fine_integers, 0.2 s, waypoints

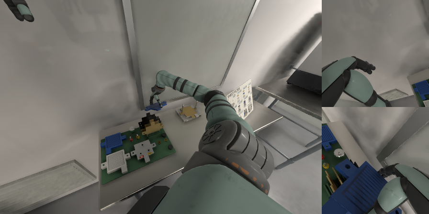R 453 -430 223, -39 19 -90, 91 -6 -41, 81, tips 12 -17 100, 18 95 101, 4 95 103. L 423 -76 688, 0 0 -100, -100 0 0, 81, tips 13 10 103, 18 -89 104, 3 -90 105. Base. Head -46 41. Camera 53 -64 691, 52 -54 -66, -72 -70 0
45267,-42958,22279,-20177,-18152,2319,8060,1236,-1659,10019,1819,9506,10075,394,9480,10251,42334,-7643,68837,22209,-22196,-41,8060,1273,1031,10332,1781,-8901,10427,342,-8950,10525,0,0,0,-7983,7210

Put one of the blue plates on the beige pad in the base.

43463,-48045,22467,-20360,-18067,1588,8060,1128,1151,10526,1669,7182,10622,354,8006,10430,42328,-7615,68838,22213,-22193,-36,8060,1273,1031,10332,1781,-8901,10427,342,-8950,10525,4,-8,0,-7980,7214
